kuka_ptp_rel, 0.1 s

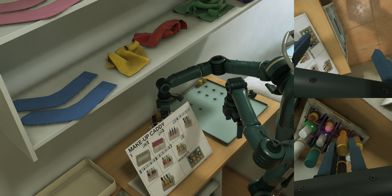R joints 79 48 -84 58 85 -84 19, 564 -419 119, 0 0 -100, 18 98 0, 21. L joints 101 9 -76 100 -76 104 -86, 351 -32 330, 0 0 -100, 0 100 0, 110. Torso joints 403. Base. Camera 799 1001 1362, -8 -79 -61, -98 19 -12

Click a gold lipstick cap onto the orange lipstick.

R: GRIP(0.0)
